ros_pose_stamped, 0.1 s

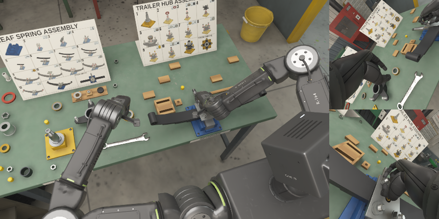R 478 -4 95, 8 0 -100, 99 -8 8, 5, tips 7 27 90, 16 52 92, 6 38 53, -8 36 47, -18 35 42. L 452 309 233, 1 0 -100, -91 42 -1, 6, tips 12 -26 104, 13 -52 105, 5 -36 63, -8 -34 56, -18 -33 50. Base. Camera 39 318 988, 45 -17 -88, -30 -95 3
right_pose: {position: {x: 0.4781, y: -0.0035, z: 0.0953}, orientation: {x: 0.733, y: 0.679, z: 0.028, w: 0.029}}
right_gripper: {position: 0.0051}
right_thumb: {thumb_x: 0.0073, thumb_y: 0.0274, thumb_z: 0.0901}
right_index: {index_x: 0.0159, index_y: 0.0525, index_z: 0.0917}
right_middle: {middle_x: 0.0056, middle_y: 0.0377, middle_z: 0.0530}
right_ring: {ring_x: -0.0081, ring_y: 0.0359, ring_z: 0.0471}
right_little: {little_x: -0.0184, little_y: 0.0352, little_z: 0.0424}
left_pose: {position: {x: 0.4525, y: 0.3086, z: 0.2325}, orientation: {x: -0.539, y: 0.842, z: -0.002, w: 0.003}}
left_gripper: {position: 0.0056}
left_thumb: {thumb_x: 0.0124, thumb_y: -0.0260, thumb_z: 0.1042}
left_index: {index_x: 0.0129, index_y: -0.0519, index_z: 0.1050}
left_middle: {middle_x: 0.0054, middle_y: -0.0364, middle_z: 0.0625}
left_ring: {ring_x: -0.0081, ring_y: -0.0337, ring_z: 0.0557}
left_little: {little_x: -0.0177, little_y: -0.0329, little_z: 0.0498}
base: {forward: 0.0000, left: 0.0000, turn_left: 0.000}

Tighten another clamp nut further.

right_pose: {position: {x: 0.4781, y: -0.0054, z: 0.0927}, orientation: {x: 0.753, y: 0.656, z: 0.026, w: 0.030}}
right_gripper: {position: 0.0000}
right_thumb: {thumb_x: 0.0195, thumb_y: 0.0514, thumb_z: 0.0732}
right_index: {index_x: 0.0208, index_y: 0.0289, index_z: 0.0743}
right_middle: {middle_x: 0.0056, middle_y: 0.0378, middle_z: 0.0530}
right_ring: {ring_x: -0.0082, ring_y: 0.0352, ring_z: 0.0479}
right_little: {little_x: -0.0181, little_y: 0.0353, little_z: 0.0422}
left_pose: {position: {x: 0.4527, y: 0.3083, z: 0.2327}, orientation: {x: -0.539, y: 0.842, z: -0.001, w: 0.003}}
left_thumb: {thumb_x: 0.0120, thumb_y: -0.0262, thumb_z: 0.1046}
left_index: {index_x: 0.0125, index_y: -0.0525, index_z: 0.1051}
left_middle: {middle_x: 0.0053, middle_y: -0.0362, middle_z: 0.0618}
left_ring: {ring_x: -0.0082, ring_y: -0.0336, ring_z: 0.0549}
left_little: {little_x: -0.0173, little_y: -0.0329, little_z: 0.0498}
base: {forward: -0.0001, left: -0.0001, turn_left: 0.000}
